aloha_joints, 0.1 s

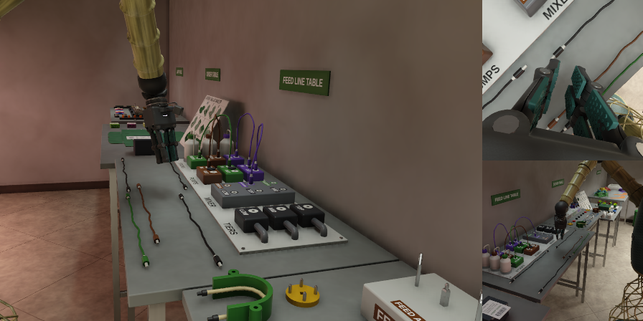R joints 135 23 31 118 106 58 -37, 661 -196 123, 7 -30 -95, -97 -26 1, 20. Torso joints 623. Camera 214 -1279 378, 54 82 -22, 84 -54 4
[2.355, 0.409, 0.541, 2.053, 1.848, 1.020, -0.643, 0.18, 0.623]

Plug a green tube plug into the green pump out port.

[2.368, 0.473, 0.528, 2.116, 1.885, 0.980, -0.535, 0.18, 0.623]
